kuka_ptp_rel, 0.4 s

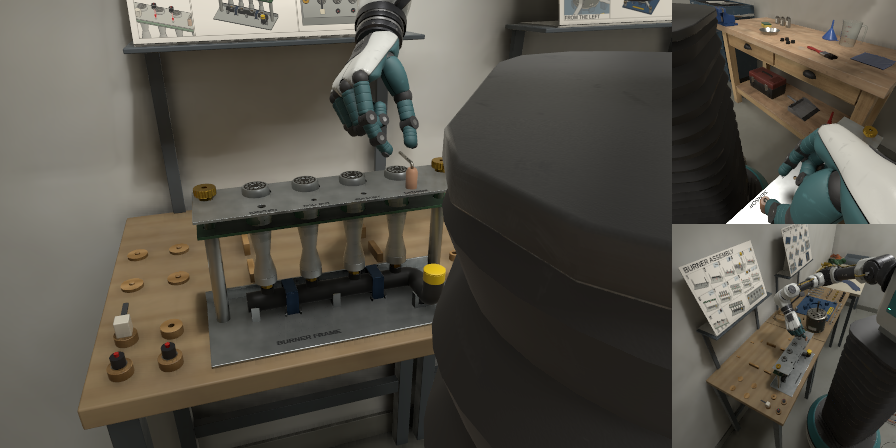R joints -8 65 114 111 -84 -34, 266 -291 232, -49 23 -84, 41 91 1, 16, tips 15 25 124, 15 68 125, 6 43 74, -10 40 66, -21 39 59. Torso joints 462. Base. Camera 117 241 393, 35 -83 -44, -92 -39 -2

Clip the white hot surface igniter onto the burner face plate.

PTP_REL {A1 14.81, A2 -18.57, A3 -8.74, A4 -17.96, A5 -8.69, A6 9.53}
GRIP(16.5)
SET_thumb({thumb_x -0.2, thumb_y -1.2, thumb_z 0.0})
SET_index({index_x 0.4, index_y 1.2, index_z -0.1})
